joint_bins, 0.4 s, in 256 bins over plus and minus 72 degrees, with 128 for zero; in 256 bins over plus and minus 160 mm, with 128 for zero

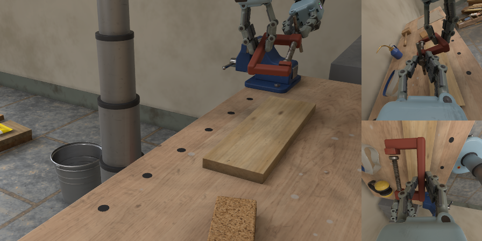R joints 29 -7 81 0 -102 -95, 553 -166 187, 14 11 -98, -98 -12 -15, 17. L joints 47 -10 23 72 -68 48, 607 -87 206, 14 -95 -29, -90 0 -45, 17. Torso joints 691. Camera 867 -1009 393, -48 78 -39, 85 52 0

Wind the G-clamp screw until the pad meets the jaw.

128 128 128 128 128 128 1 128 128 127 129 128 38 0 128
